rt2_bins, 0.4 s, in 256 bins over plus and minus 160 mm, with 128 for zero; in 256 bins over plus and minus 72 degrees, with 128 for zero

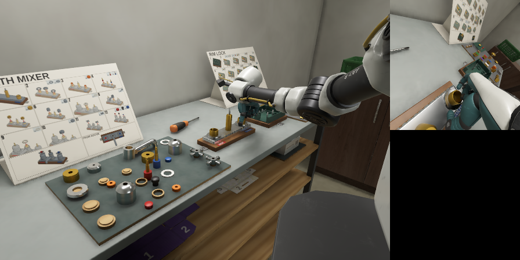R 357 -777 39, 5 4 -100, 5 -100 -4, 36, tips 15 12 112, 15 82 113, 6 44 71, -10 41 62, -22 40 56. Base. Camera 165 221 434, 34 -85 -39, -93 -37 2

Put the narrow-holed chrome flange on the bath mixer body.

0 128 128 166 128 128 128 159 128 128 128 128 128 128 128 128 129 128 128 129 128 128 129 128 128 128
